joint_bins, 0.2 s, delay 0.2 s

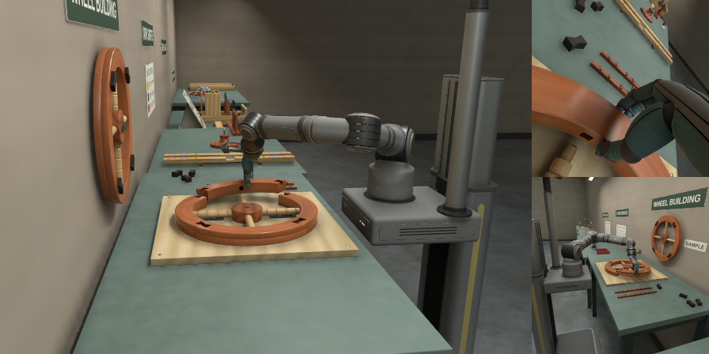R joints -57 75 -89 103 45 64 60, 469 -108 67, 0 0 -100, -11 -99 0, 39, tips 13 12 104, 19 63 105, 3 63 106. Torso joints 522. Base. Camera 610 1320 463, -13 -96 -26, -99 13 1

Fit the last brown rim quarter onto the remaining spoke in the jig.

128 129 128 128 127 128 128 74 128 128 128 128 128 128 128 128 128 128 128 128 128
